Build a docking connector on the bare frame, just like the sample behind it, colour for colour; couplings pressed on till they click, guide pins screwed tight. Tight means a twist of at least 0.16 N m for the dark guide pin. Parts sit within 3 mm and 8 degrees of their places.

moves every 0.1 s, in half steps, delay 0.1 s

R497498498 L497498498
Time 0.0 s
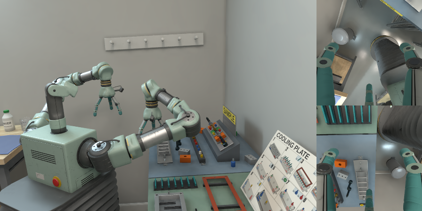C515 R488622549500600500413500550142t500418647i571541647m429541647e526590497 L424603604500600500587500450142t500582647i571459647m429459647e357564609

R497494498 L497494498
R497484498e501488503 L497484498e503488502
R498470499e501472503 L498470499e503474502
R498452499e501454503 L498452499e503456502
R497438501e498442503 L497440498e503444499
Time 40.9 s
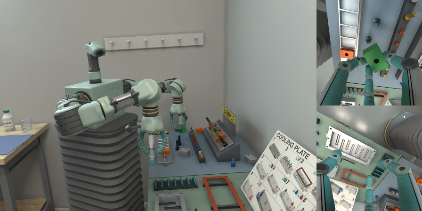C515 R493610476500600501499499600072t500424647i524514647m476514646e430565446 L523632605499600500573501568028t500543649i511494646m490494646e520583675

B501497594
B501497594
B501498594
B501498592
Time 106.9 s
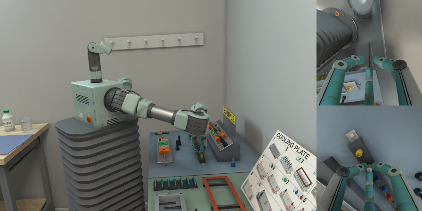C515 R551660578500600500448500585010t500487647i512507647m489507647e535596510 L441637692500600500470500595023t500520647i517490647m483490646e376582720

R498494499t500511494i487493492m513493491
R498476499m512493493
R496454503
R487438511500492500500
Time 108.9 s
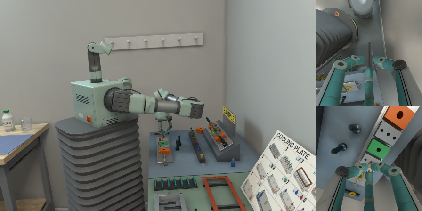C515 R501648624501600500400501500008t500488646i511506645m490506646e541596567 L441637692500600500470500595023t500520647i517490647m483490646e376582720

hold
hold
hold
hold
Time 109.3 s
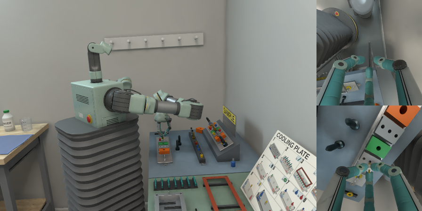C515 R500650624501600500400501498008t500488646i511506645m490506646e540597568 L441637692500600500470500595023t500520647i517490647m483490646e376582720

R499500497
R497502496
R498506495503500499500
R498508495
R499512497
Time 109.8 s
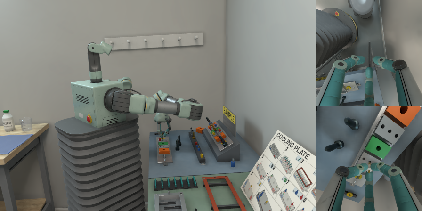C515 R500650624501600501400501499008t500488646i511506645m490506646e540598567 L441637692500600500470500595023t500520647i517490647m483490646e376582720

R499512497500500500500
R499514497
R499512497
R499512497
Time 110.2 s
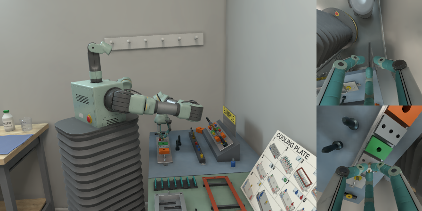C515 R500653624501600501400501499008t500488646i511506645m490506646e540599567 L441637692500600500470500595023t500520647i517490647m483490646e376582720

R499512497
R499514497
R499514497
R499512497
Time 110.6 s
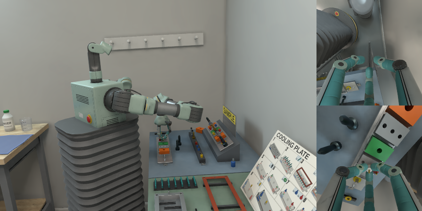C515 R500655624501600501400501498008t500488646i511506645m490506646e540601566 L441637692500600500470500595023t500520647i517490647m483490646e376582720

hold
hold
hold
Rt500507497i492495496m508494495
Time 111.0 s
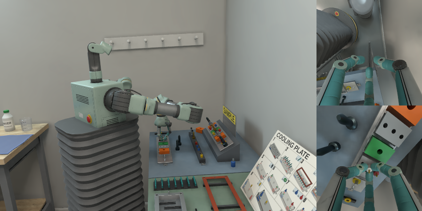C515 R500656624501600501400501499008t500488646i511506645m490506646e539602566 L441637692500600500470500595023t500520647i517490647m483490646e376582720

Rt500502499i497498499m503498499
Rt500499500i501500500m499500500
Rt500498500i502501500m498501500
Rt500497500i502502500m498502500
hold
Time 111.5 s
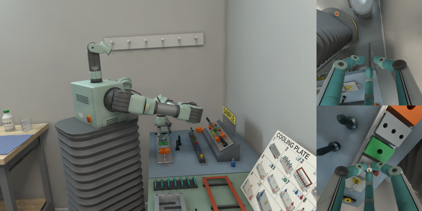C515 R500656624501600501400501499012t500486646i513507646m489507646e539602566 L441637692500600500470500595023t500520647i517490647m483490646e376582720

Rt500499500m499501500
Rt500499500i501500500m497501500
R498494499t500499500i502501500
R498474499t500498500
R502454497
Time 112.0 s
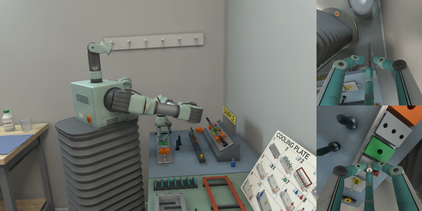C515 R500656624501600501400501499017t500483646i515508646m486508646e539602566 L441637692500600500470500595023t500520647i517490647m483490646e376582720

R514446492
R531450481
R564464467t500500501
R596476451i500500501
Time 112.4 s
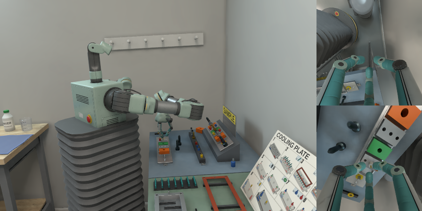C515 R502649623501600501400501499019t500482646i515509646m485509646e541597566 L441637692500600500470500595023t500520647i517490647m483490646e376582720

R624486439
R640494430499500502500
R647496427
R650498426
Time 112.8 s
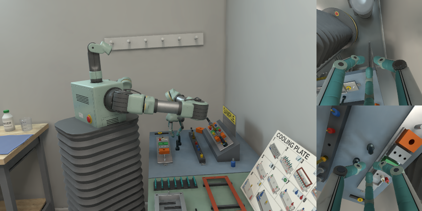C515 R521647614500600500400500498019t500482647i516509647m485509646e544592550 L441637692500600500470500595023t500520647i517490647m483490646e376582720

R644502427
R634510433
R607526445
R574540462
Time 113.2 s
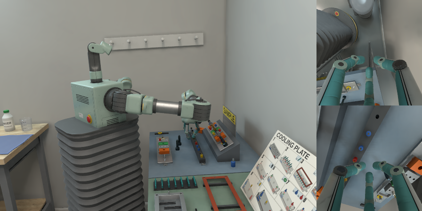C515 R543648604499600500400499498019t500482647i515509647m485509646e544589534 L441637692500600500470500595023t500520647i517490647m483490646e376582720

R541548477
R519550490
R505546496
R498540499
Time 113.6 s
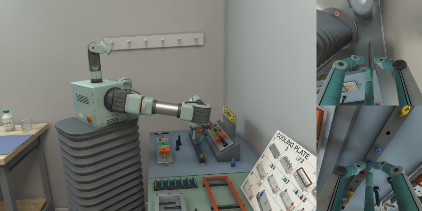C515 R551656600500600500400500498019t500482647i515509647m485509646e543591530 L441637692500600500470500595023t500520647i517490647m483490646e376582720

R497526498
R498514499
R498504499500500500500
hold
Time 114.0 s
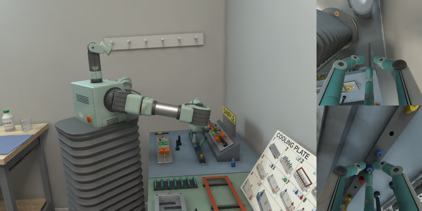C515 R550660600500600500400500498019t500482647i515509647m485509646e542594530 L441637692500600500470500595023t500520647i517490647m483490646e376582720

hold
Rt500505500i496497500m503498501
Rt500506500i495497500
Rt500506500i495497500m504498500
Rt500506499i494497499m506497499
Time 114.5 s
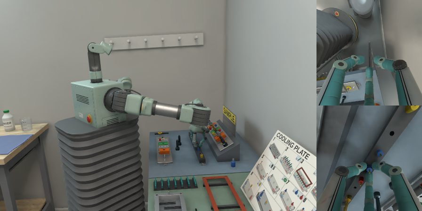C515 R550660600500600500400500498013t500486647i513507647m487508647e542594530 L441637692500600500470500595023t500520647i517490647m483490646e376582720

Rt500502499i498499499m502499499
Rt500505497i493496496m507496496
Rt500509495i488493492m512493493
Rt500511494i485491491m515491491
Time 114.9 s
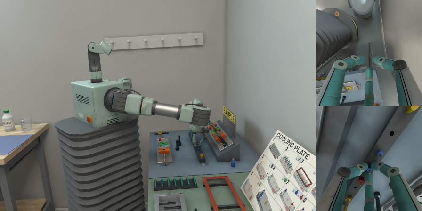C515 R550660600500600500400500498009t500488647i511506647m488507647e542594530 L441637692500600500470500595023t500520647i517490647m483490646e376582720

R498494499i486492491
R498476499m514492492
R497454501
R485440506
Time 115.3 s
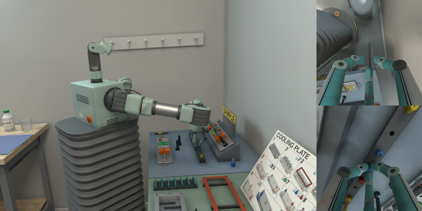C515 R550660600500600500400500498007t500489646i510505646m489506647e542594530 L441637692500600500470500595023t500520647i517490647m483490646e376582720

R469434515
R438438529
R413444545
R388454556
